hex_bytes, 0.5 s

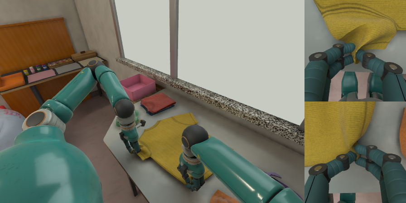R 91 565 297, -1 100 0, 63 1 -77, 0, tips 0 -6 142, 12 7 145, -12 6 144. L -128 560 447, 0 100 0, 64 0 -77, 0, tips 0 8 143, 12 -8 145, -12 -7 145. Base. Camera 598, -4 56 83, 100 8 0

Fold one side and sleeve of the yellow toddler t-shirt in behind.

8567F470F7FD714807FFF8008008008008008008008008008BC7FB6747FC77A801FF98007F47FE800800800800800800800800800
